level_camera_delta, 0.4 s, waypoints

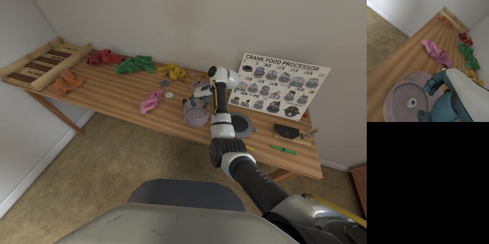R 86 578 499, 0 100 -1, -93 0 36, 37, tips 15 21 125, 24 73 125, 6 73 125, -10 40 66, -21 39 60. Base. Head 4 56. Camera 687, 0 83 56, 100 0 0

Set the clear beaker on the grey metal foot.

R490503504501498500499t500500500i500500500m500500500r500500501l499499499 B500500500
